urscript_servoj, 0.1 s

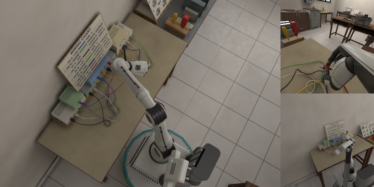R joints 26 20 90 -75 99 121, 495 -422 106, 18 -42 -89, -92 -40 0, 1, tips 25 50 154, 26 80 156, 10 64 88, -15 61 79, -31 60 72. Torso joints 375. Base. Camera 137 379 1973, 12 -31 -94, -86 -52 6
servoj([0.4543, 0.3554, 1.5631, -1.3009, 1.7251, 2.1058])
rq_move(253)
set_thumb([0.025, 0.050, 0.154])
set_index([0.026, 0.080, 0.156])
set_middle([0.010, 0.064, 0.088])
set_ring([-0.015, 0.061, 0.079])
set_little([-0.031, 0.060, 0.072])
set_torso([0.375])
set_base([0.000, 0.000, 0.0000])

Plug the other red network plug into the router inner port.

servoj([0.4617, 0.3583, 1.5572, -1.3022, 1.7094, 2.0911])
rq_move(255)
set_thumb([0.025, 0.055, 0.152])
set_index([0.027, 0.074, 0.153])
set_ring([-0.014, 0.062, 0.079])
set_little([-0.031, 0.060, 0.071])
set_base([0.000, 0.000, 0.0001])
